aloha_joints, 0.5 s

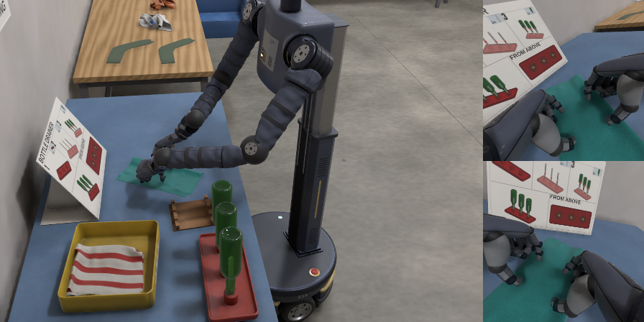R joints 20 18 -57 93 -12 -69 103, 516 -53 28, 22 32 -92, 83 -55 0, 32, tips 15 14 124, 15 79 125, 7 44 74, -10 40 66, -21 39 60. L joints 39 15 -51 59 72 -48 -18, 566 12 29, -26 -29 -92, -75 66 0, 32, tips 15 -14 124, 15 -80 125, 6 -43 75, -10 -40 66, -21 -39 60. Torso joints 820. Base. Camera 781 1496 1163, -29 -76 -58, -94 34 2
[0.677, 0.261, -0.896, 1.027, 1.260, -0.835, -0.311, 0.33, 0.015, -0.014, 0.124, 0.015, -0.080, 0.125, 0.006, -0.043, 0.075, -0.010, -0.040, 0.066, -0.021, -0.039, 0.060, 0.347, 0.322, -0.986, 1.622, -0.215, -1.212, 1.792, 0.34, 0.015, 0.014, 0.124, 0.015, 0.079, 0.125, 0.007, 0.044, 0.074, -0.010, 0.040, 0.066, -0.021, 0.039, 0.060, 0.820, 0.000, 0.000, 0.000]

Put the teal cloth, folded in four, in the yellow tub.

[0.672, 0.230, -0.887, 0.949, 1.284, -0.813, -0.381, 0.32, 0.015, -0.016, 0.124, 0.015, -0.078, 0.125, 0.006, -0.043, 0.075, -0.010, -0.040, 0.066, -0.021, -0.039, 0.060, 0.336, 0.310, -0.988, 1.566, -0.234, -1.165, 1.807, 0.33, 0.015, 0.016, 0.124, 0.015, 0.077, 0.125, 0.007, 0.043, 0.074, -0.010, 0.040, 0.065, -0.021, 0.039, 0.059, 0.820, 0.000, 0.000, 0.000]
